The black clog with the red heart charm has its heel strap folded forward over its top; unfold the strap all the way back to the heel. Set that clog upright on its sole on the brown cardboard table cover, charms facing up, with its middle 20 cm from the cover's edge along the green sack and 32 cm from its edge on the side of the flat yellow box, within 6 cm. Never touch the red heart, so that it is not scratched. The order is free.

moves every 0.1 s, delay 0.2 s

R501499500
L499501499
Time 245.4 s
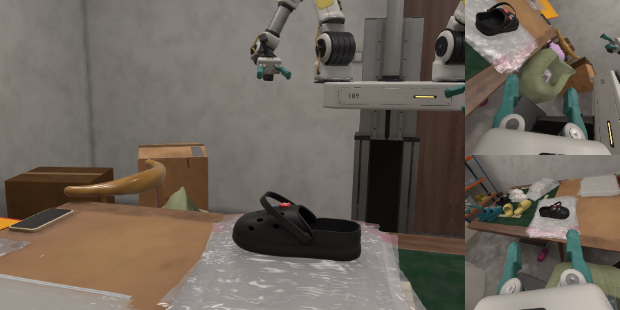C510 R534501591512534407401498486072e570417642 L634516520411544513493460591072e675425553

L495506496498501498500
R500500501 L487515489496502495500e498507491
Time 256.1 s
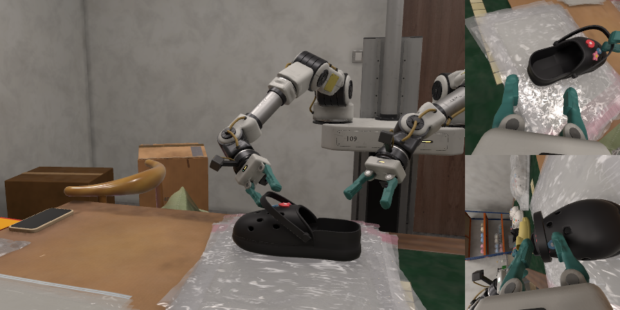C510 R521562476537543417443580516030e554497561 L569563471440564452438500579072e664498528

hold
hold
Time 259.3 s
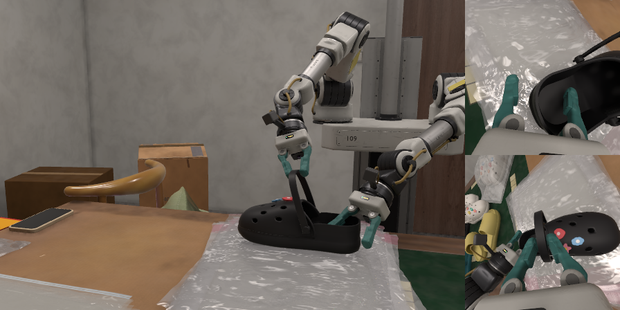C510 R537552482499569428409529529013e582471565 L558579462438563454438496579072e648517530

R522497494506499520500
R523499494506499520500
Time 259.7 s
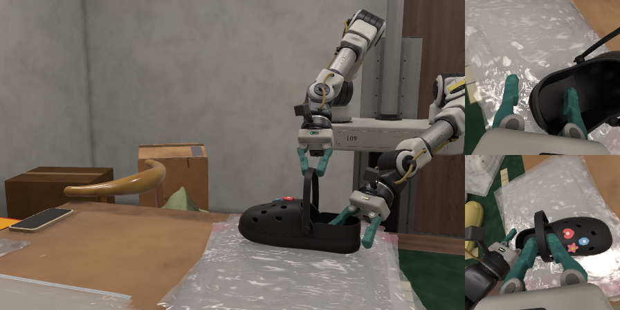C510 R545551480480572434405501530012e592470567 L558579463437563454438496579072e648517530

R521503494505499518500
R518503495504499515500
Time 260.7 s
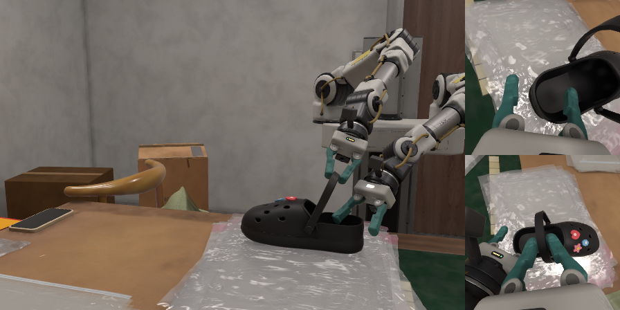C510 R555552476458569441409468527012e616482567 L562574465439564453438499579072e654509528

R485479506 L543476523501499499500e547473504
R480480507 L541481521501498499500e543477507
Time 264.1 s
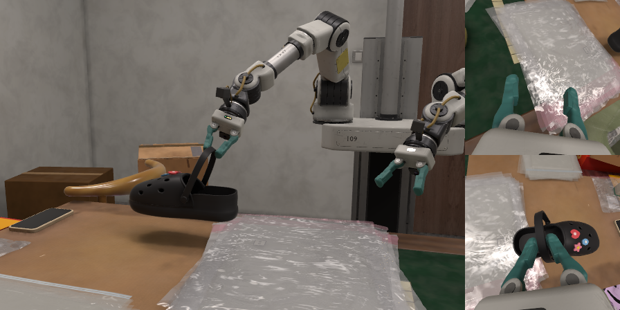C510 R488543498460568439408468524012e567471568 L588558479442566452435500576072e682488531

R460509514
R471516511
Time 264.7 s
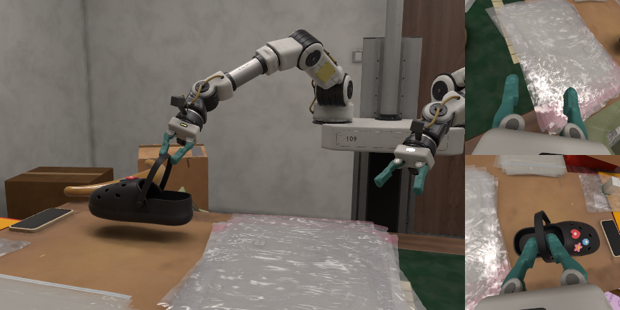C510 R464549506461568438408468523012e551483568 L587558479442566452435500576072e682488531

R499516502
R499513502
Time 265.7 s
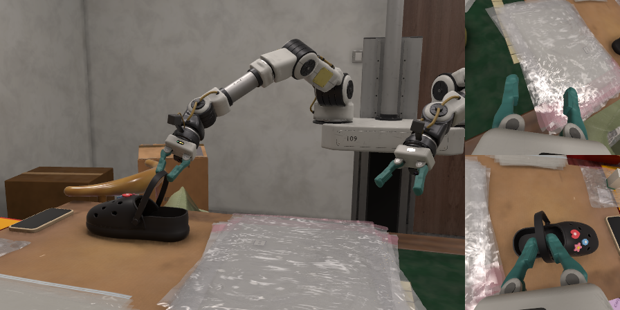C510 R462558506460568438409467523012e547489568 L588558479442566452436500576072e682488531

R514512497505500516500
R516515497506500518500
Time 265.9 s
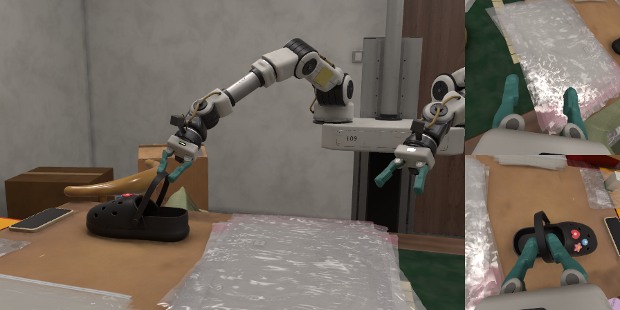C510 R463559506457566439410462523012e549488567 L588558479442566452435500576072e682488531

R515517498507501518516
R513516499507502519500e547536470
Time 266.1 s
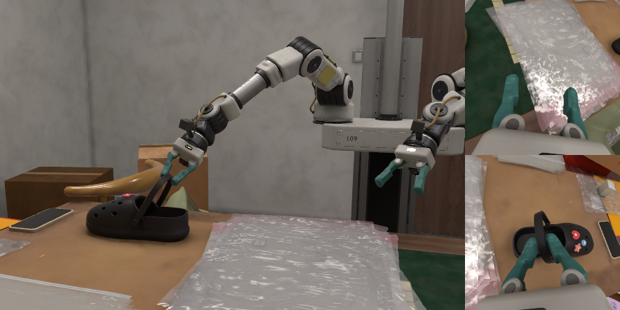C510 R465560505450563440415452522012e552487566 L588558479442566452435500576072e682488531

R511513499506503519522e552548472
R512513497504502516500e547550480
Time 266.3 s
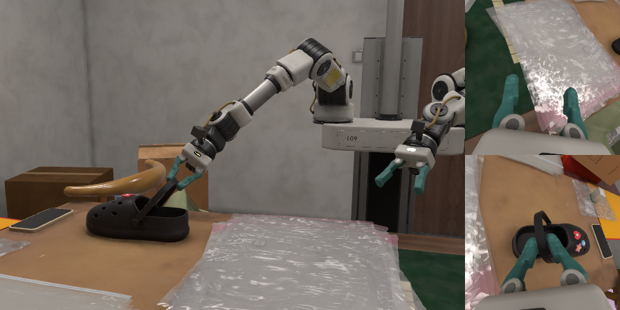C510 R468563504442558443422441519012e558490561 L588558479442566452435500576072e682488531

R513515496502502511500e536547488
R514516497501501506500e528539495
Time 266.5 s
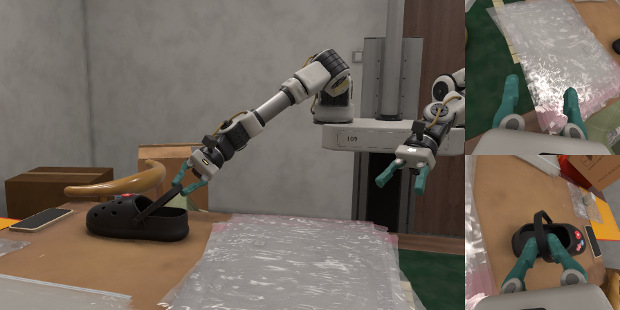C510 R471566504434553446430431518012e568499555 L588558479442566452435500576072e682488531

R514518497501500503500e521534499
R511520497e513527501
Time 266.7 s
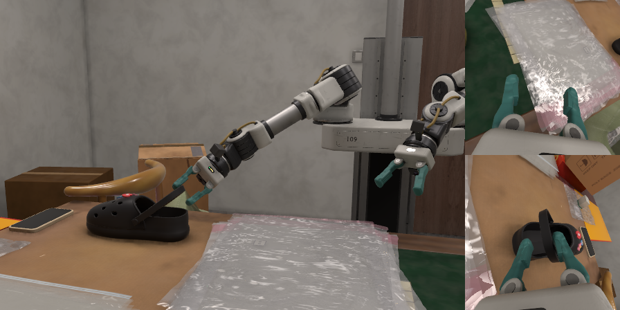C510 R472568503430549447435426518032e576508553 L587558479442566452436500576072e682488531

R508519497e505520501
R507517499e503515501
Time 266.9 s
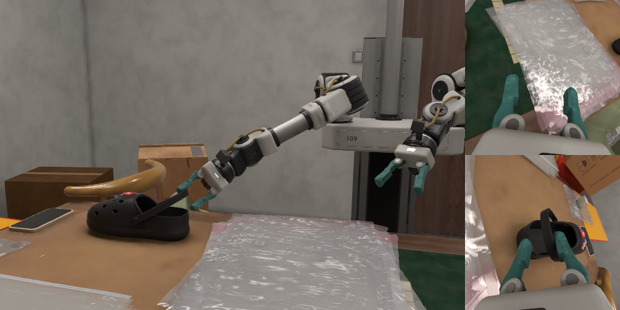C510 R475572503428547448438423517035e580515552 L588558480442566452435500576072e682488531

R505514499e503512502
R503509500e500508501
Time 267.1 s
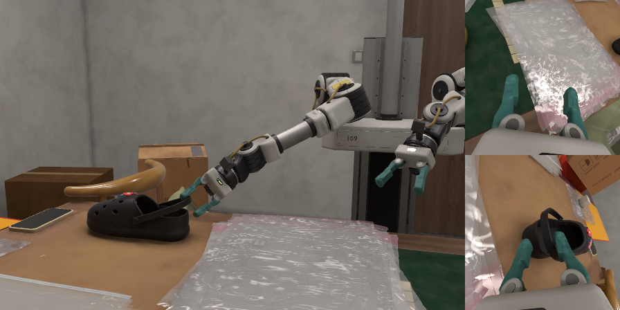C510 R476575502428546449438423517035e581519552 L588558479442566452435500576072e682488531

R502505500e498503500
hold
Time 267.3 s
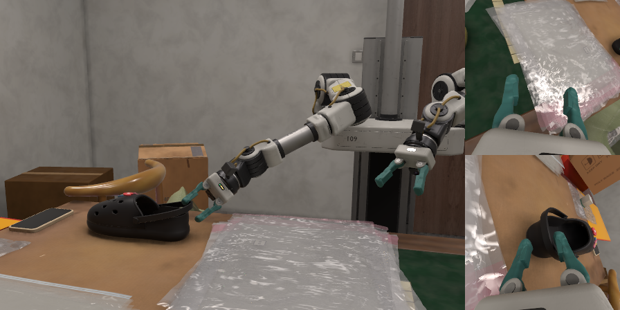C510 R478578502428546449438423517034e582521553 L588558479442566452435500576072e682488531

hold
hold
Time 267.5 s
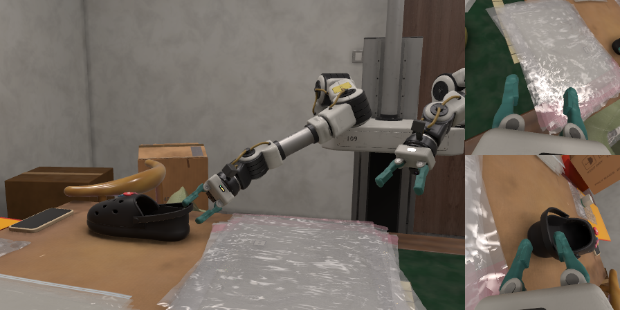C510 R478578502428546448439423517035e582522553 L588558479442566452435500576072e682488531

hold
R503496501500500499508
R505487503500500499511
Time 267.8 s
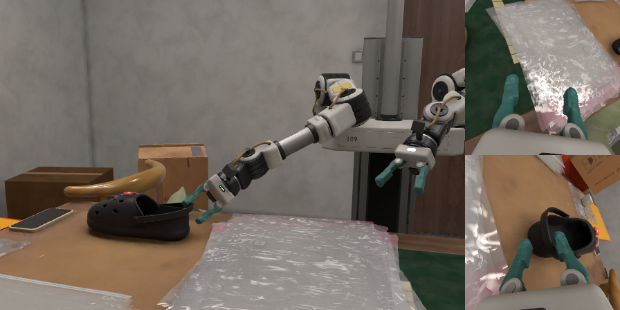C510 R478578502428546449439423517035e582522553 L588558479442566452435500576072e682488531

R512476508
R519468514498500498524
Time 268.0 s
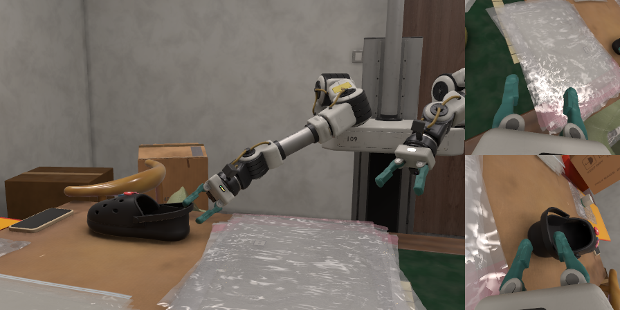C510 R478578502428546449438423517034e582521553 L588558479442566452435500576072e682488531

R525464518497500493500
R525464519496500487510
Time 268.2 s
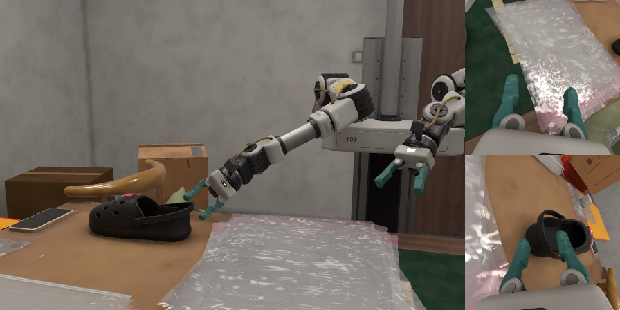C510 R480574503428547449438423517046e585517552 L587558479442566452435500576072e682488532

R523468517496500484500e496432511
R519474514496500484503e491438515
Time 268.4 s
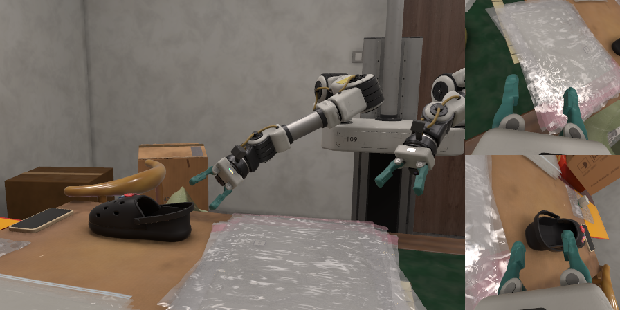C510 R485567506430548447435426518059e590509552 L588558479442566452435500576072e682488532

R514481510497500488500e490454515
R509487507498500492500e493471511
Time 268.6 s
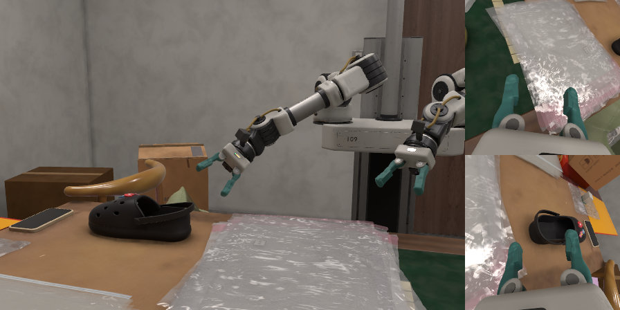C510 R490561510435554446428434521068e590496554 L588558479442566452436500576072e682488532

R505493503
hold
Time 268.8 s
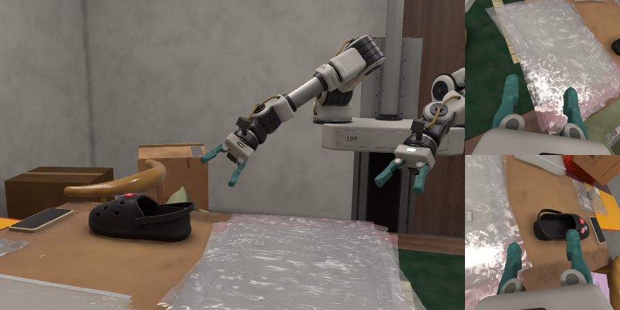C510 R493556512440558445422441522072e589486557 L588558479442566452436500576072e682488531

R500499501
hold
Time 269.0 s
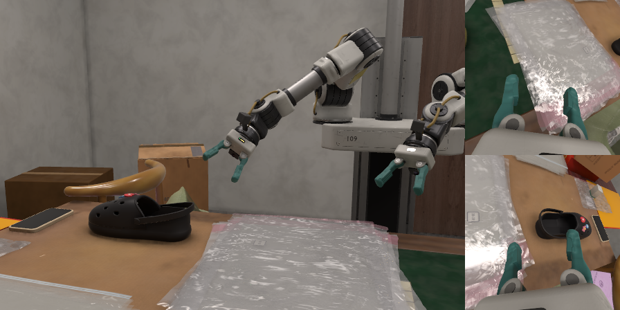C510 R494555513442559444421443523072e588482559 L588558479442566452436500576072e682488531

hold
hold
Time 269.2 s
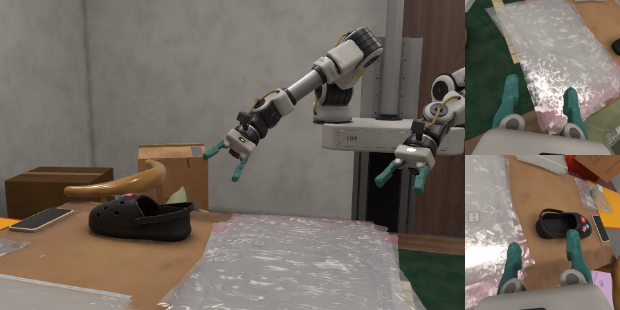C510 R494555513442559444420444522072e588482559 L588558479442566452435500576072e682488531

R501499501
hold
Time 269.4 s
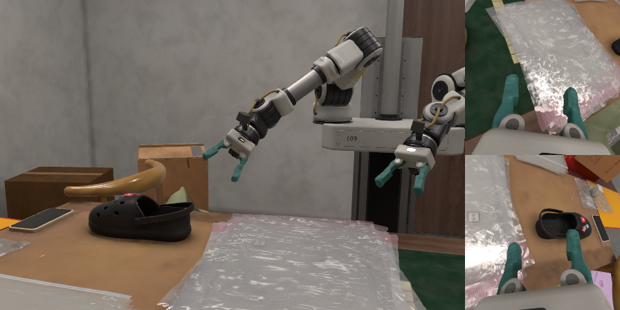C510 R494555513442559444420444522072e588482559 L588558479442566452435500576072e682488531

hold
hold
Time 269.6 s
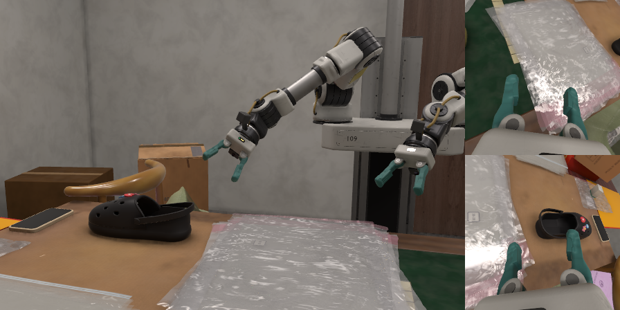C510 R494555513442559444420444522072e588482559 L588558479442566452435500576072e682488531

hold
hold
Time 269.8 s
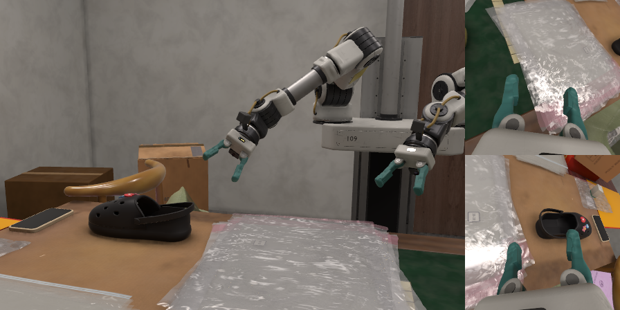C510 R494555513442559444420444522072e588482559 L588558479442566452435500576072e682488531

hold
hold
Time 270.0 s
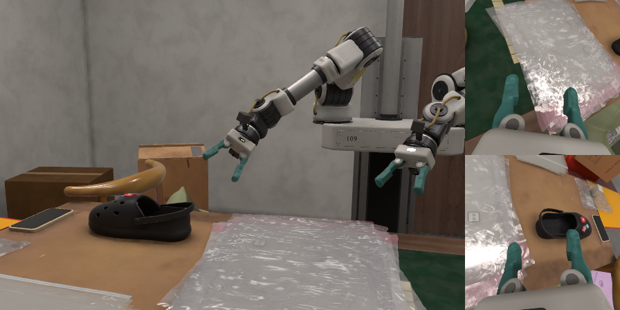C510 R494555513442559444420444522072e588482559 L588558479442566452435500576072e682488531

done
